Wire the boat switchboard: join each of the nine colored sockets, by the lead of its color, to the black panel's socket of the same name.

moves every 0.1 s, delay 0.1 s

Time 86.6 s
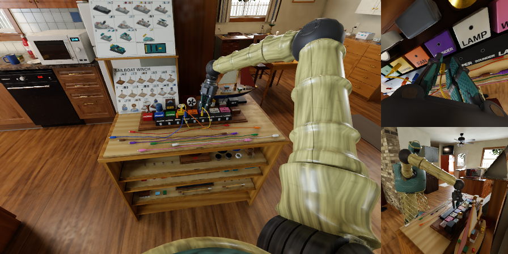C540 R522627454483597480580501439019e587523369 E471539

R508462505500509500500
R508471502500515499500
R508481498499518499500
R508488496499519499500
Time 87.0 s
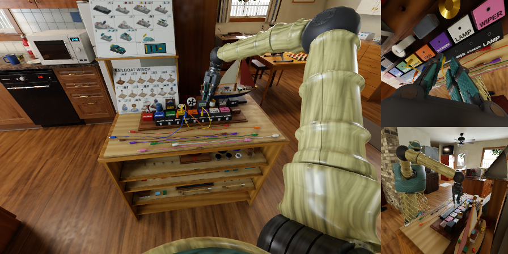C540 R525613456481597483569501428019e590517365 E471539

R508492494499519499500
R509494492499519499500
R510496491500519499500
R510498490499519499500e512489486
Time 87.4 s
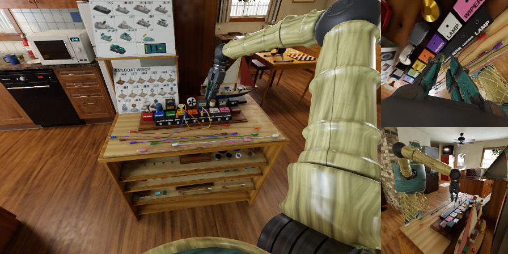C540 R529610454478597488546499411019e595511359 E471539

R510499488499519499500e511489486
R511501488499519498506e509487486
R512502487500519498500e507486485
R512504486500518499508e506486485
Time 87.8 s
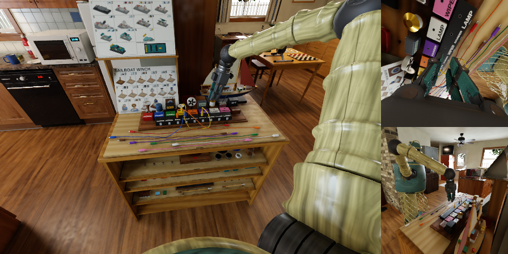C540 R534610449477597494518498402025e599506353 E471539

R512506485499519499500e505485485
R512506485499519499504
R512508484499519499500
R513509483499519499503
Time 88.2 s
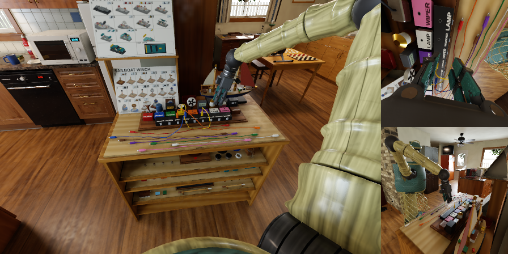C540 R540613443477597500490498401033e600499347 E471539

R513509483500518498500
R513510484500518498504
R512511484499519499500
R512512483499519499504
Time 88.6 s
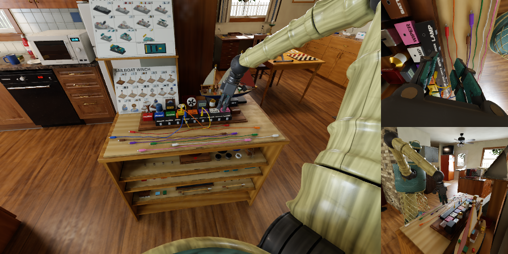C540 R546618436479598506462498408040e598492341 E471539

R512512484499519498500
R512512484499519498500
R511512485499519499503
R511512486499519499500
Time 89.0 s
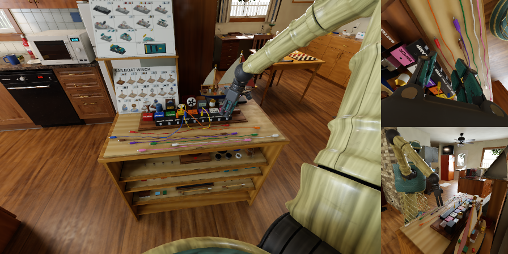C540 R551623429484598510437498422047e591486339 E471539

R511513486499518499500
R509512487500518498500
R508511488500519498500
R508511489499519499500
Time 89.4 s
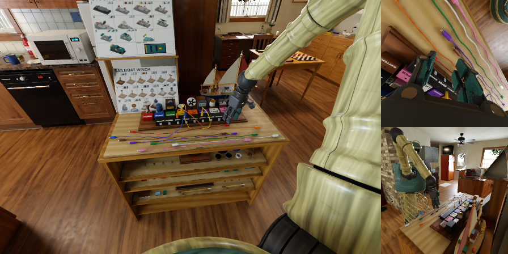C540 R556629424488598514418498443048e581481338 E471539

R508511490499519499500
R507511491499519499500
R505508494500518499500
R503507495500516498500
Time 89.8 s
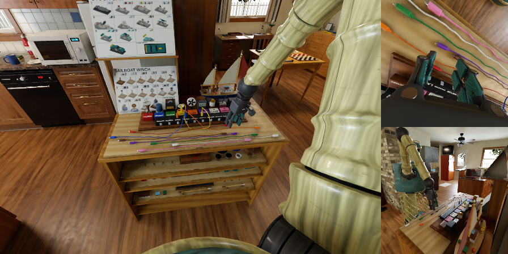C540 R559633420494599516405499469048e571480340 E471539

R502507496499513499500
R502506498499509499500
R502504499
R500501500500501500500
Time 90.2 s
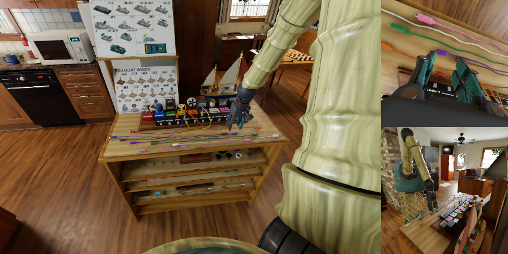C540 R560636419498599516401500485048e565480342 E471539

hold
hold
hold
hold
hold
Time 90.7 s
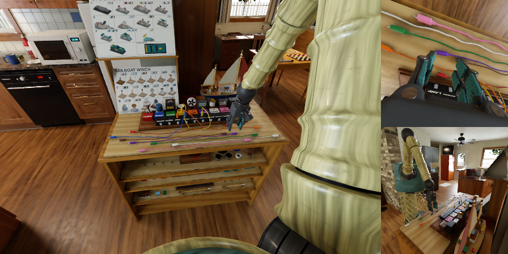C540 R560637419498599516401500486048e565480342 E471539

R498501504497501499497
R496503511493502499493
R493505518489504499500
R492507522486505499497
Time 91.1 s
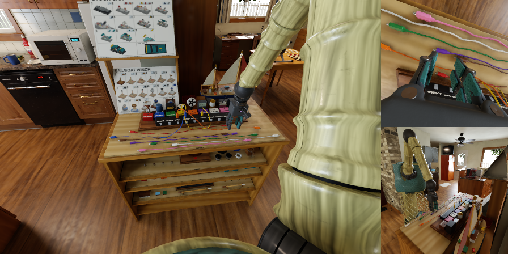C540 R559637422499600509401500488041e563482345 E471539

R492507521486504499500
R493507519488503499500
R495508514491502499500
R497510509495502499500
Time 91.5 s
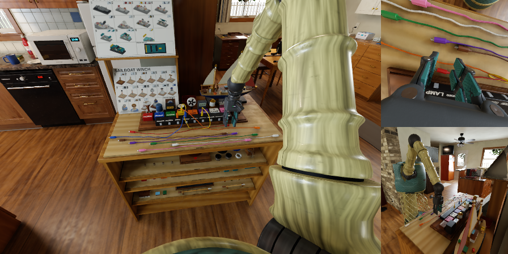C540 R556641431501599489400500494037e557492356 E471539

R498512505498501500500
R499512502
R500508500
hold
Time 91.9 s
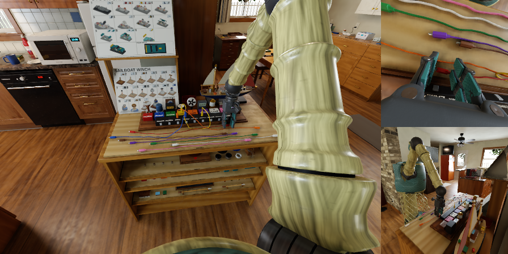C540 R555646433501599486400500495038e555498361 E471539

R500501499500500500497
R500501499500500500496
R500501499500500500508
hold
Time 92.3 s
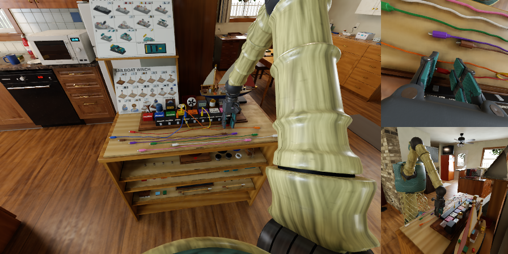C540 R555646433501599486400500495037e555498362 E471539

hold
hold
R500501499
hold
hold
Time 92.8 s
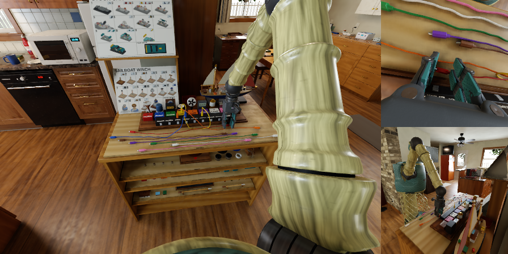C540 R555646433500599486400500495036e555498362 E471539

R500501499500500500490
R500500499500500500490
R500500499499500499490
R500501499499500499492
hold
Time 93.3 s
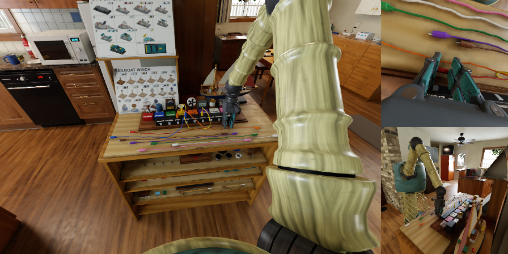C540 R555645433501599486400500495027e555498362 E471539

hold
hold
hold
R501499497500498500500
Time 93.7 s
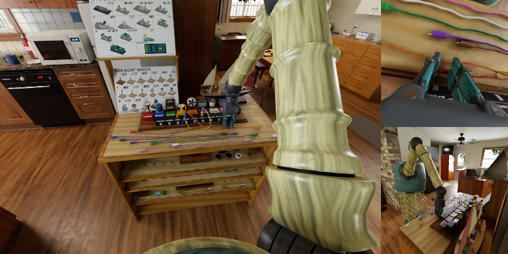C540 R555646433501599486400500495027e555498362 E471539

R502498495500496500500
R503498494500493500500
R503499495500491500500
R502500495500492500500
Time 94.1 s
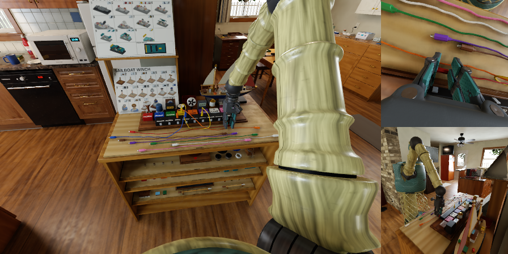C540 R556645431502599486401500487027e557497361 E471539

R502501495500495500500
R501501497500497500500
R500500498500499500511
hold
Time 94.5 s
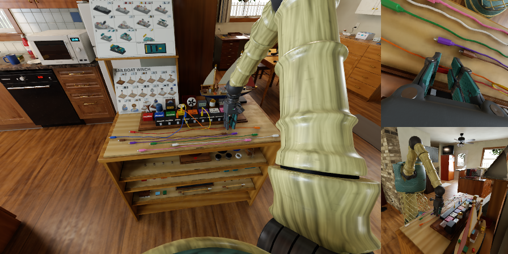C540 R557646430502599486402500480027e558496360 E471539

hold
R500500500
hold
hold
R500492500500499499500
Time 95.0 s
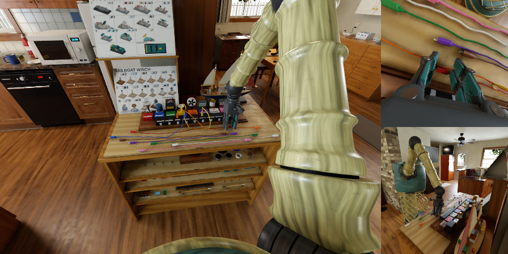C540 R557646430502599486402500480038e558496360 E471539

R500485500499498498500
R499484499498494496500
R499488499496490494500
R498491500495487492500
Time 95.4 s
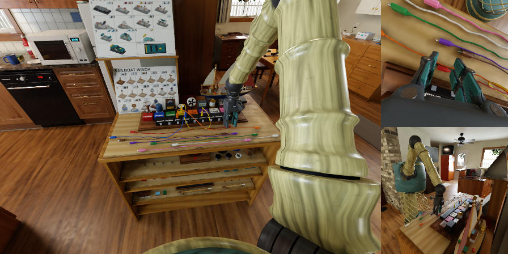C540 R557641430506599485403502476038e555494359 E471539

R498492501495486491500
R498490501495485490500
R498490501495485491503
R497491501495485491500e477502500
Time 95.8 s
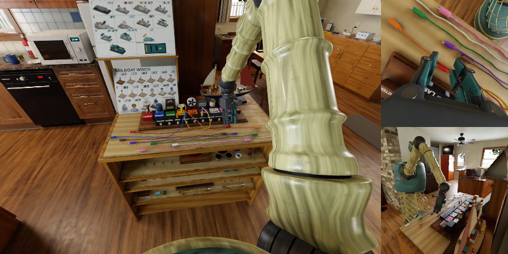C540 R556637430524595480412512454038e542494359 E471539

R498492501495485491505
R498492501495486491500
R497492502495486491500
R496493502495485490500
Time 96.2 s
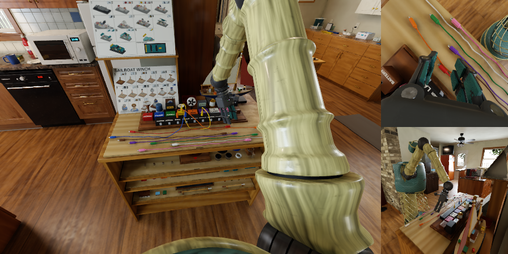C540 R556633431540589480427518435043e531495359 E471539

R497493502495485491504
R497494502495486491500
R498495502495486491500
R498496502495485491500
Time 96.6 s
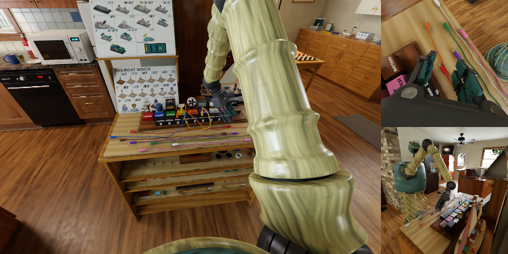C540 R554630432556582484445521419047e520496358 E471539

R498497501495485491500
R499498501495486491500
R500499501495486491500
R500501502496486491500
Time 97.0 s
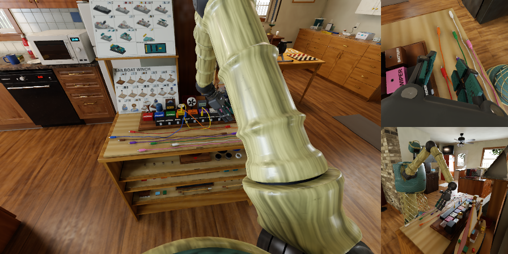C540 R554629433567574491465521409047e513498357 E471539

R500502501496488492500
R501503500497491494500
R502503501498493496500
R501502501499496498500
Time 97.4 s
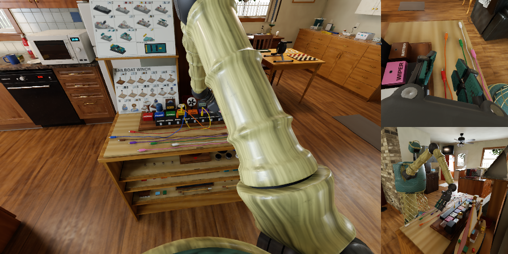C540 R555630433576565499483518403047e504501356 E471539

hold
hold
hold
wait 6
R500501499499498498485
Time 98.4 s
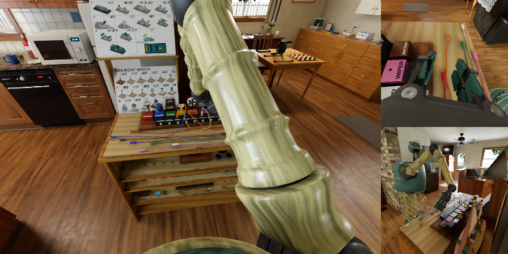C540 R555631434577564501487517402047e502502356 E471539

R499504499498496495470
R497507499497495493500
R496510499496494491500
R496511499495492489500
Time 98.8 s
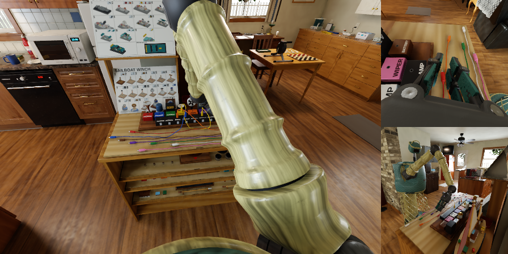C540 R554633433580559503493515401017e497505357 E471539

R495512498495491488500
R495512498495491488500e473524501
R496511498495491489500e476523500
R498511499496493491500e478522500
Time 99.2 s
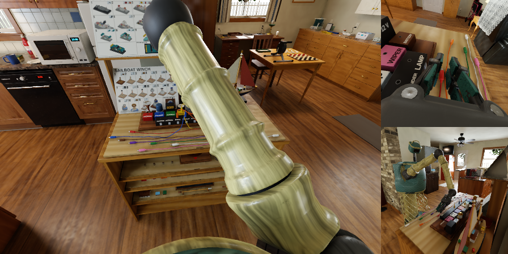C540 R552638433589545509507507400017e486515357 E471539

R498511499497494493500
R499511500498496495500
R500510500
R501506500
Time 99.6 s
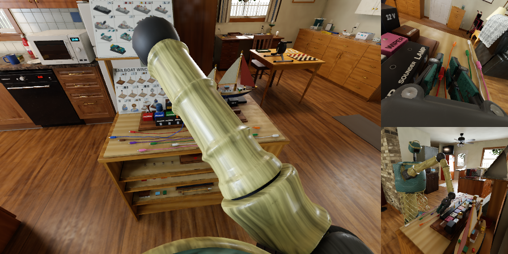C540 R552644433592536515516500401017e477525358 E471539

R501502500500500500500
hold
hold
hold
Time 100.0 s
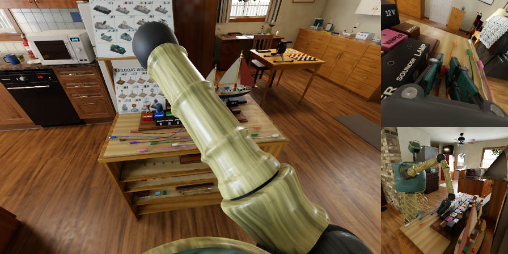C540 R552645433592536515516500401017e477525358 E471539

hold
R501500500
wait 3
R500500500500500500483
hold
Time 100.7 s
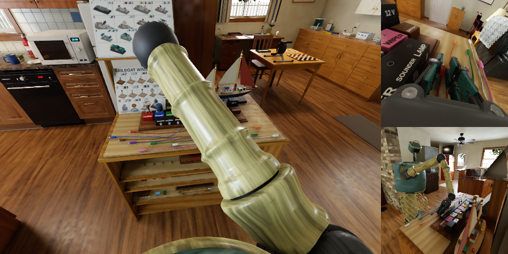C540 R552645433592536515516500401017e478525358 E471539

hold
hold
hold
hold
R499494497499499501500
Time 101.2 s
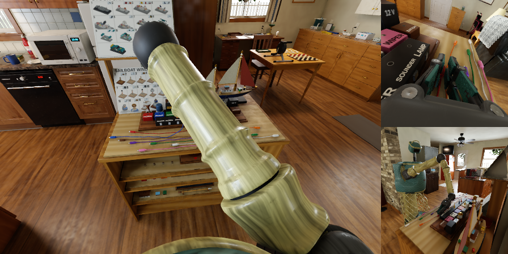C540 R552645433592536515516500401011e478525358 E471539

R498487494498498503500
R494484491496497507500
R491485489493495510500
R486486490491494513500
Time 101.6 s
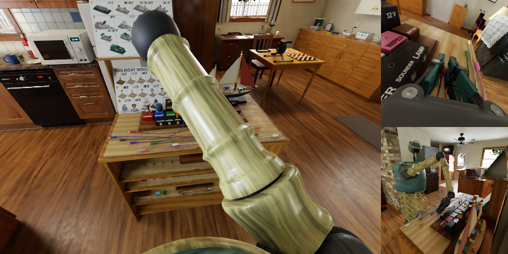C540 R550640430589543517520497402011e482514354 E471539

R482485491491494514500
R477481492491493514500
R473480493491493514500
R470479494490493515500e550461489
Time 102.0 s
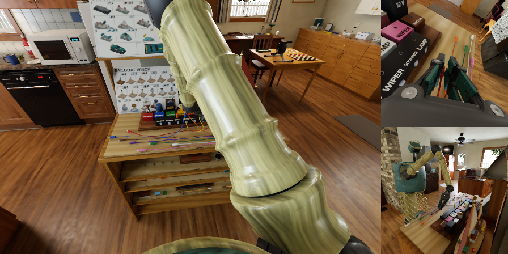C540 R542633426576562519532489406011e496495348 E471539

R468478496490493515500e554465490
R466477497490494515500e554472492
R464477498490494514500e552479495
R462478500491493514500e549485498
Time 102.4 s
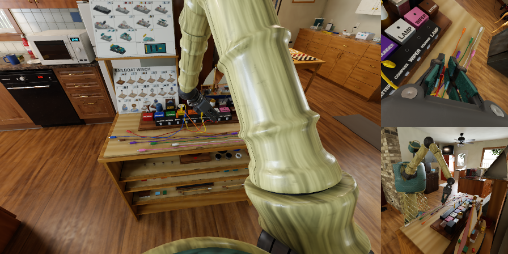C540 R530625425562577516542485411011e512485344 E471539

R461478501491493514500
R460478502490494515500
R459479503490494515500
R460481505490493515500
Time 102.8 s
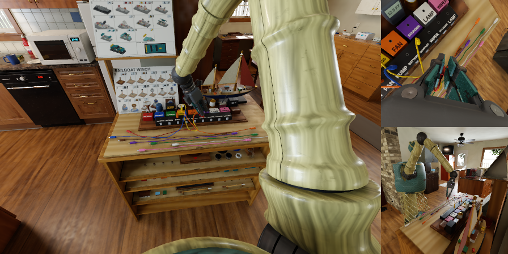C540 R513615425543590510554483418011e532480344 E471539

R460483506490493514500
R461485507490493514500
R462488509491493515500
R464490511491494515500
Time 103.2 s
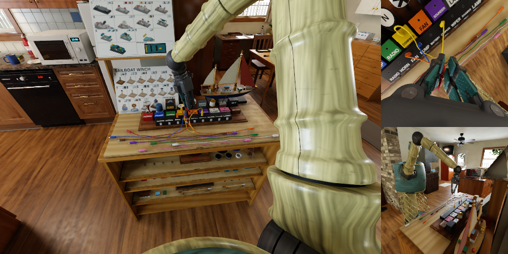C540 R494607428521598499568484428011e547486351 E471539

R467493513490494515500
R469497515490493515500
R471501517490493515500
R475506518491494514500
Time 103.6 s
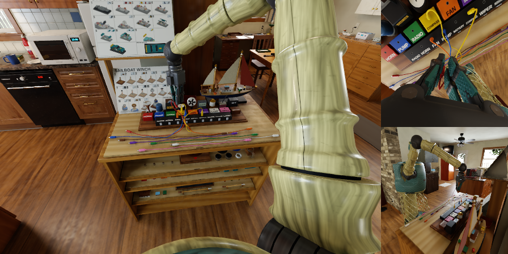C540 R480604433501599486577490437011e553498362 E471539

R478510520491494514500
R482515523492494513500
R486520524493496510500
R492522517496498506500
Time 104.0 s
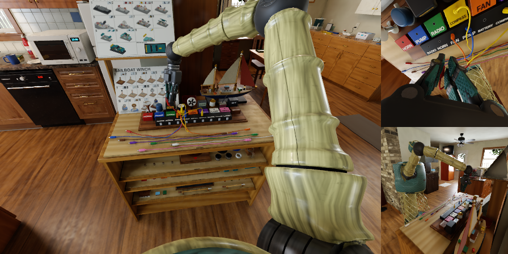C540 R470608442484595473584498445011e553514373 E471539

R496521508498499503500
R499512502
hold
hold
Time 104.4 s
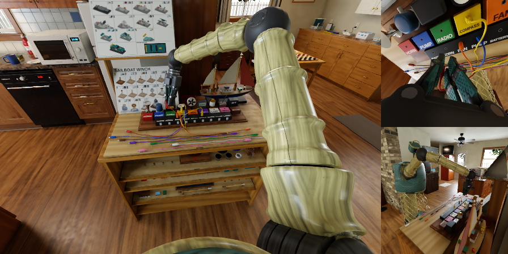C540 R469615446481593469585500447011e552519376 E471539

hold
hold
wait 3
R500507501
R500515502
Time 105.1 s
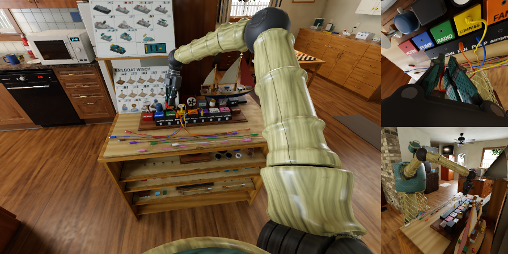C540 R469615446481593469585500447011e552519376 E471539

R501523504
R502526504
R501525502
R500520500
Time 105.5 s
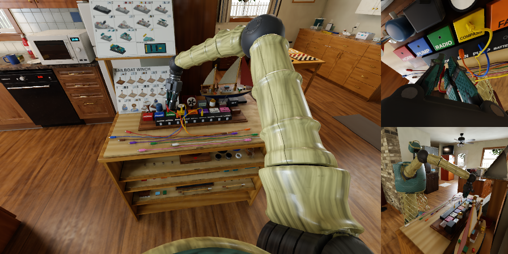C540 R470624447481593469585499447011e551524378 E471539

R500514499
R500509500
R500508500
R499508499
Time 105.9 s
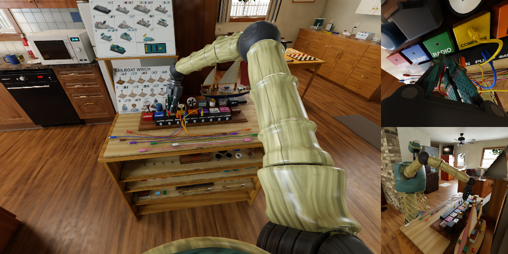C540 R470632448481593469585500447011e550528380 E471539

R499505499
hold
hold
R499505499
R499507499
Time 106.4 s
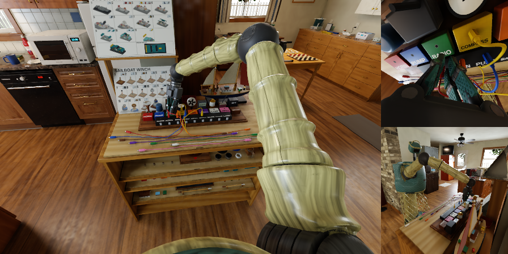C540 R470633448481593469585500447011e550528380 E471539

R499507499502500499500
R499506499504500497500
R499506499507500495500
R499506499507500495500
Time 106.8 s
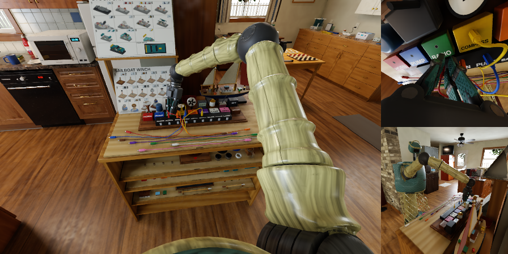C540 R470634448483594472585500447011e548526380 E471539

R499504500505500497500
R500504500
hold
hold
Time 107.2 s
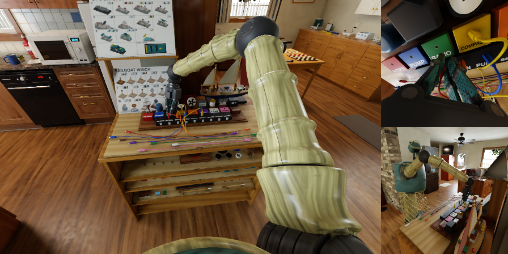C540 R470634448486596477585500447011e547524379 E471539

R500501500
R500498500
hold
hold
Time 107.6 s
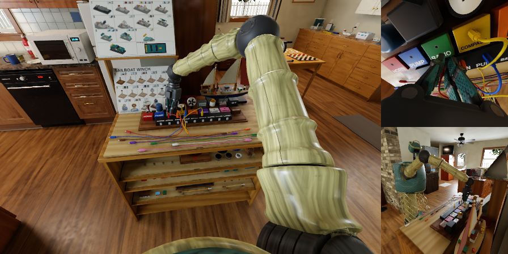C540 R470634447486596477585500447011e547523378 E471539

R500499500500500500510
R500499500500500500508
hold
R500498500
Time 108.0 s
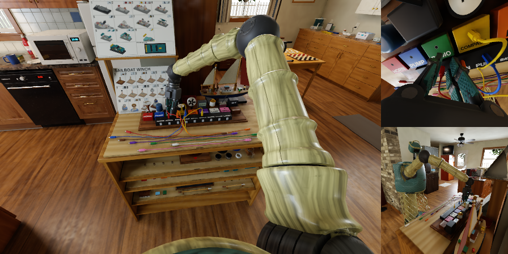C540 R470634447486596477585500447019e547523378 E471539

R501490502
R502479504
R504466507
R504457508
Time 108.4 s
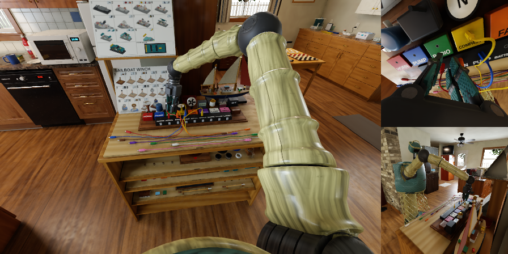C540 R471625449486596478585500447019e548520376 E471539

R497456501498503499500
R490462494496506498500
R488477491493510497500
R490490492490513496500
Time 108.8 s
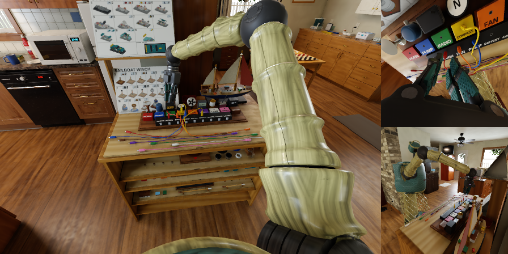C540 R468610448486595474579495439019e546515374 E471539

R493498494488515496500
R494500495488515496500
R494499494489515496500
R493498494489515496500
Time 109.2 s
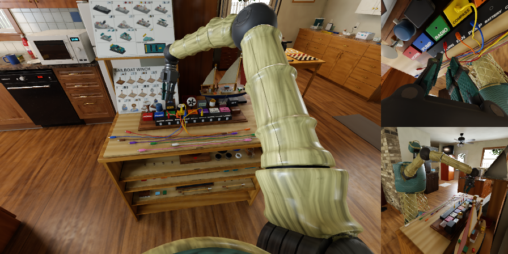C540 R465609446484591461563479425019e541518375 E471539

R494499494489515496500
R494501494489515495500
R494500494489515495500
R493499494489515496500
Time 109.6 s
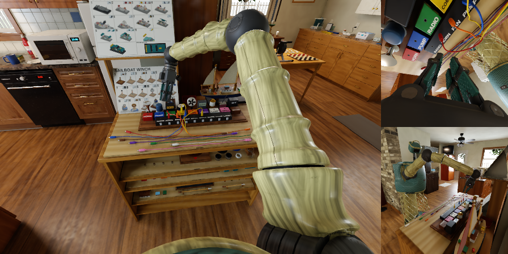C540 R463609443480585451543462418019e538521376 E471539

R493499494489515496500
R494500494489515496503
R493501494489515496500
R493500494489515496500
